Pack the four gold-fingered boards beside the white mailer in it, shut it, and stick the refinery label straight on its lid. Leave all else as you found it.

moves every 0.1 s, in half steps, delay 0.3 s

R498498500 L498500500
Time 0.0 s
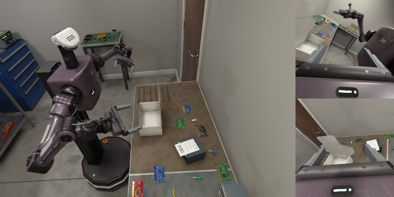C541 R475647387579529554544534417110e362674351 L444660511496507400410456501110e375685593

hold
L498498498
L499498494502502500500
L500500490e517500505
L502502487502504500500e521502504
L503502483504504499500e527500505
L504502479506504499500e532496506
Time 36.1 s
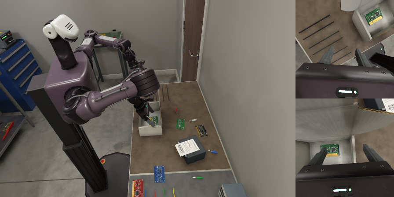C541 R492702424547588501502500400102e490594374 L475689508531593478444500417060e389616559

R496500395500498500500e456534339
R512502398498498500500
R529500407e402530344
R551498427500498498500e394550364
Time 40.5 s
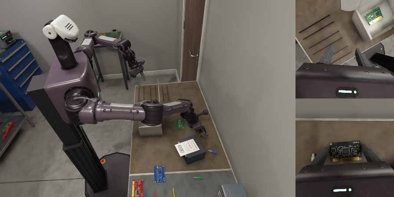C541 R570732425550586506512500401089e493630373 L475689508531593478444500417060e389616559

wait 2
R499476496
R497450494
R487430486500498502500
R470426471498496502500
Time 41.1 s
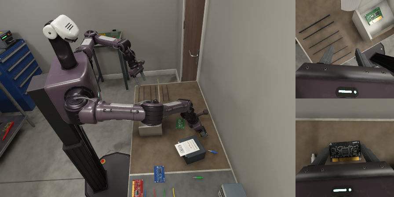C541 R570730425550586506512500401089e494629372 L475689508531593478444500417060e389616559

R457426458498492502500
R447432447499490504500e481444424
R444436444501490504500
R444438444499488504500
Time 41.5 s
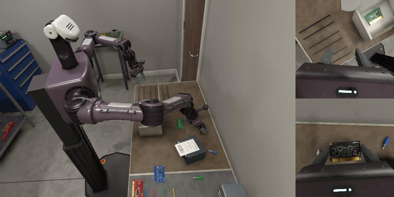C541 R565715420549587507515499401089e493618360 L475689508531593478444500417060e389616559

R442438442499488504500
R440438443499488504500
R437444439499488504500
R434452435499488504500
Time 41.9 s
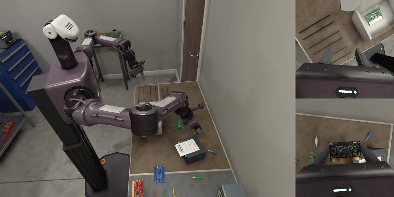C541 R553701408546588511524500403089e485608341 L475689508531593478444500417060e389616559

R432462432499488504500
R431472430499488504500
R429482428497490505500
R426490427497490505500
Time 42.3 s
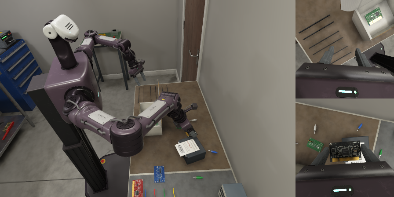C541 R539690394543589515533500405089e471607323 L475689508531593478444500417060e389616559

R426492427499488504500
R429494430499488504500
R443496446499492504500
R460498463499494504500
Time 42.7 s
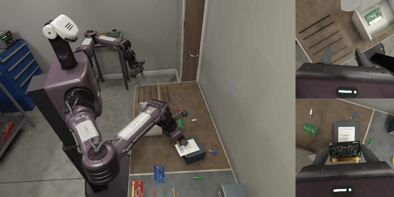C541 R523687378539590517541500409089e452615308 L475689508531593478444500417060e389616559

R480498480
hold
R498500500
hold
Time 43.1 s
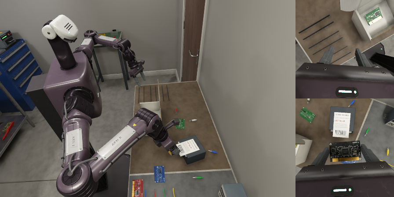C541 R514686369536591519545500411089e439622303 L475689508531593479444500417060e389616559

hold
hold
R496498501
hold
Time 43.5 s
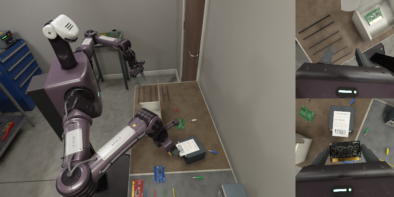C541 R514686369536592518545500411089e439622303 L475689508531593479444500417060e389616559

hold
B499501499
B494505494
B485514484
B474524473
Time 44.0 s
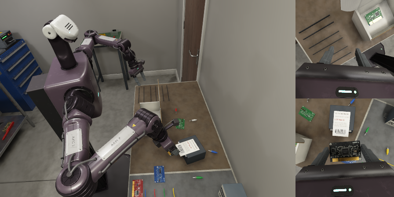C541 R514686370536592518545500411089e439622303 L475689508531593479444500417060e389616559

B465532464
B459537459
R493494504500500498500 B457539456
B459539457
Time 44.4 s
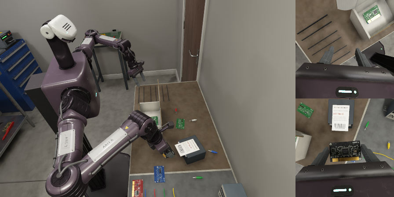C541 R502687367536592516540501408089e417622306 L471689507529593477439500421060e386616565

B464535461
B470528468
B479519477
B490509488
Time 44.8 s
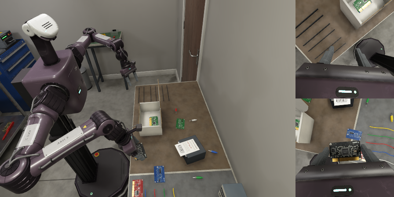C541 R469686365540591511527500404089e380622315 L457688509527592473429500430060e384616576

hold
hold
hold
hold
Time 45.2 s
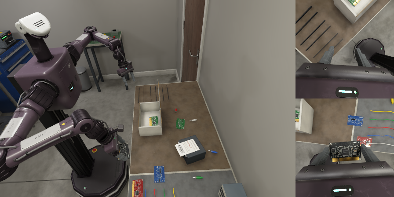C541 R456685366540591508521500402089e368622319 L453689510525592471425500434060e384615580

hold
hold
hold
hold
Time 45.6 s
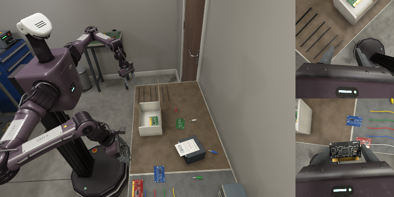C541 R458686365540591509521500402089e368622319 L455689508525593472425500434060e384616579

hold
R501500504
R507502527500502498500
R519508553500504498500
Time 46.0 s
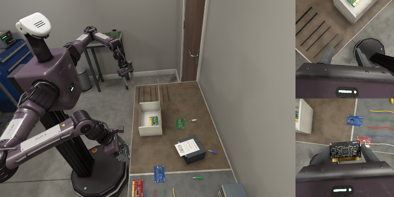C541 R457686365540591509521500402089e368622319 L454689509525593472425500434060e384616580

R531512575500506498500
R538516588500506498500
R539516594502506498500
R539516596502506498500e618456552
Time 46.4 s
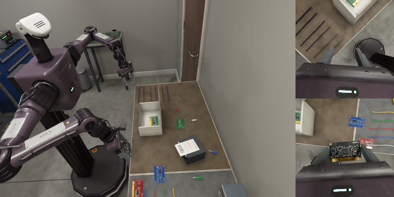C541 R460688373541591508519500402089e380616320 L454689509525593472425500434060e384616580

R537514595502506498500e615460565
R537514593499506496500
R539516592499506496500
R539516594502506498500
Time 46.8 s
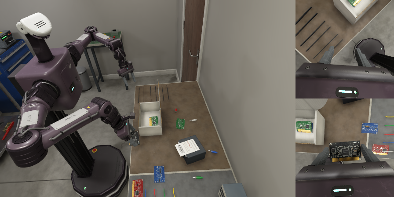C541 R470692394542591506514500401089e406606331 L454689509525593472425500434060e383616580

R539516594502508498500
R539516592502508498500
R537516593502506498500e560508596
R536514591499506496500
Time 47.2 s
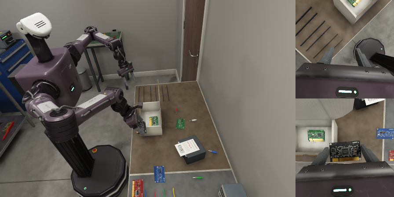C541 R479696415544590504509500400089e426605351 L454689509525593472425500434060e383616580

R538514588499506496500
R535516587502506498500
R528512570502504498500
R520506549502502498500
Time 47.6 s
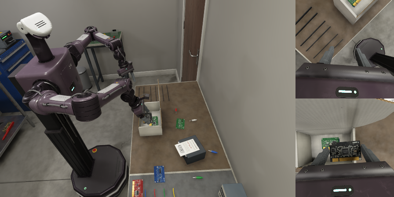C541 R488700436545589501503499400089e438608373 L454689509525593471425500434060e383616580

R509502523
hold
hold
hold
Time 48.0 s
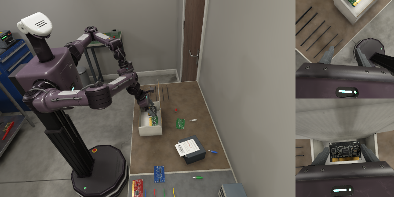C541 R494702450546589500500500400089e441611385 L454689509525593471425500434060e383616580

hold
hold
R500500498
R499500496500502500500
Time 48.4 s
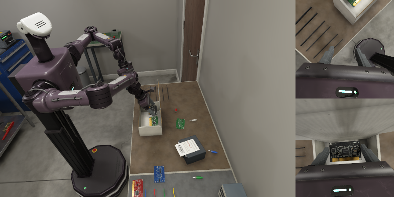C541 R494702450546589501501500400089e441611385 L454689509525593471425500434060e383616580

R499498496
hold
hold
hold
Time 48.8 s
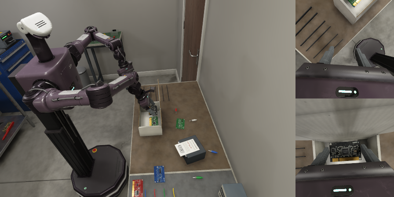C541 R494703450546589500500500400089e441612385 L454689509525593471425500434060e383616580

R495520497
R493544497
R495564497
R498574498e503540518
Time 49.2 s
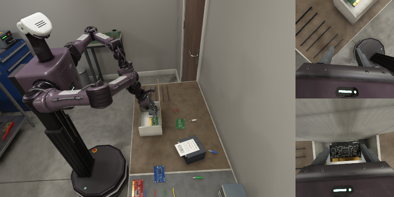C541 R494704450546589500500500400089e441613385 L454689509525593471425500434060e383616580

R498574498e504538520
R498564498
R498548498
R497534496500498500513
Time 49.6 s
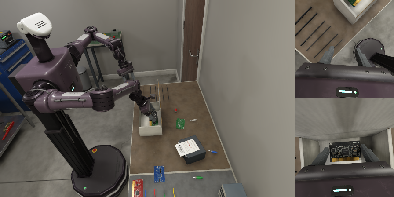C541 R494720450546589500500500400089e441621388 L454689509525593471425500434060e383616580

R497516496
hold
hold
L498498498
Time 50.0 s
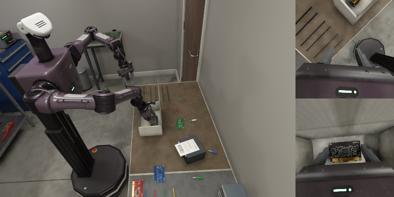C541 R494728450546589500501500400089e441626390 L454689509525593471425500434060e383616580

hold
hold
hold
hold
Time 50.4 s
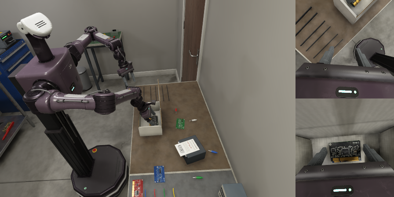C541 R494728450546589500501500400102e441625390 L454689509525593471425500434060e383616580

R498468498
R498438498
R498416498
R496408493
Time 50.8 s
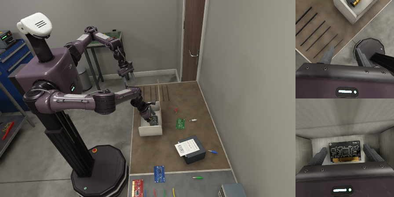C541 R494726450546589500501500400102e441624389 L454689509525593471425500434060e383616580

R493414473
R492430449500502500500e489454453
R487460421
R482486400500500502503
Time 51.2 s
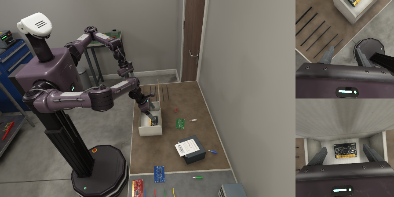C541 R493707448546589500501500400102e441614383 L454689509525593471425500434060e383616580

R479502392
R477506394500502502500
R474510397e456498419
R470512400e450500422
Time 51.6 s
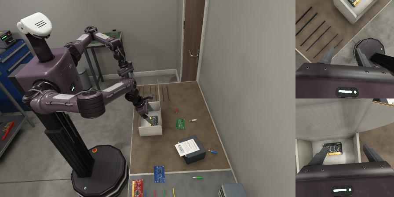C541 R490702428546589500500500400102e434609364 L454689509525593471425500434060e383616580

R468516400e445504425
R466518399498502502500e437510427
R466516399e431516430
R466518399500500502500e421520432
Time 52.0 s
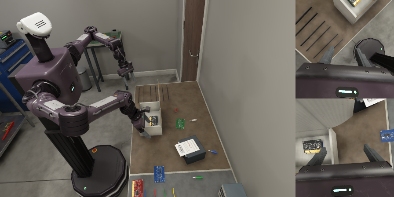C541 R484705405545589500499500400105e423609346 L454689509525593471425500434060e383616580

R464520399500500502500e414534435
R464518401500502502500e410536444
R466516399
R466516399
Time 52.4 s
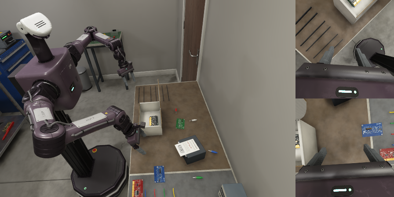C541 R477709383544590499499500400105e405614330 L454689509525593471425500434060e383616580

R467518403500500502500
R467518403500502502503
R466516401
R467516405498500502500
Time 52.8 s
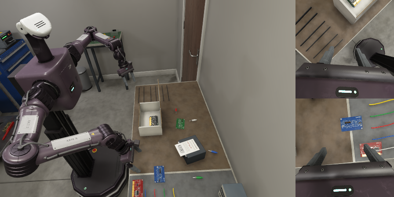C541 R470713361543591500498501400105e384619321 L454689509525593471425500434060e383616580

R473512424
R481508447
R489504474500502500500
R496500493
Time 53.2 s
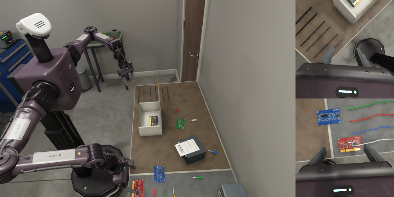C541 R463717340541591499497500400108e370622319 L454689509525593472425500434060e383616580

hold
hold
hold
hold
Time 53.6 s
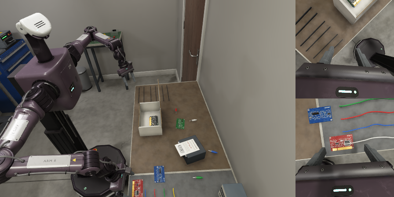C541 R462718337541591499497500400108e368623319 L454689509525593472425500434060e384616580

hold
hold
R499498504
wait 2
R496498501
hold
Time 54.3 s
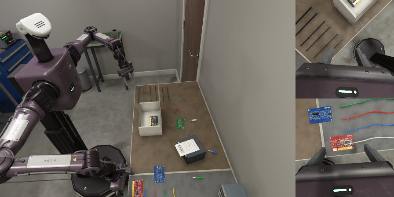C541 R462718337541591499497500400108e368623319 L454689509525593472425500434060e384616580

R500502502
R511518506500498500500
R521536512500496500500
R527546513500494500500
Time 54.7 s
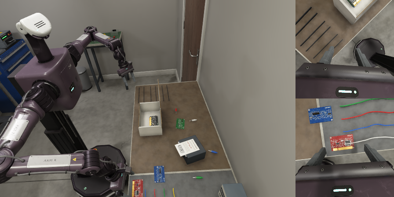C541 R462718337541591499497500400108e368623319 L454689509525593472425500434060e384616580

R527548511
R520542506
R513532502
R504516501
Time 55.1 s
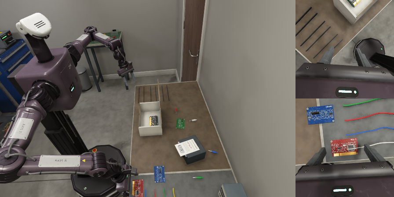C541 R468728340541591500500500400108e380622320 L454689509525593472425500434060e384616580

hold
hold
R500500500500498500493
hold
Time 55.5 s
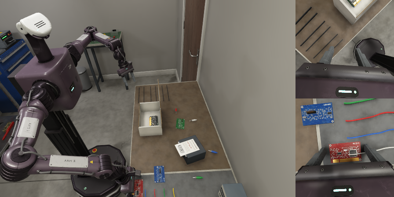C541 R470732340541591500500500400108e384623321 L454689509525593472425500434060e383616580

hold
hold
hold
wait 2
R498500500500500500493
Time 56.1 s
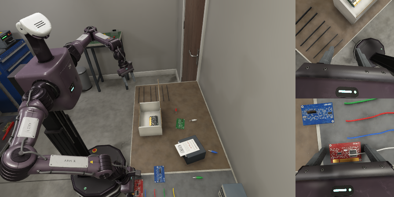C541 R470732340541591500501500400108e384623321 L454689509525593472425500434060e384616580

hold
R498500500500500498493
hold
R498500500500500500493
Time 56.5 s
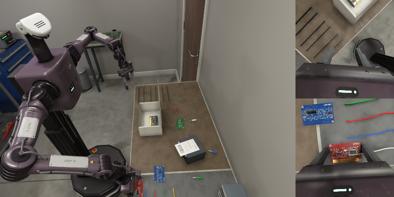C541 R470732340541591500500500400094e384623321 L454689509525593472425500434060e384616580

hold
hold
hold
hold
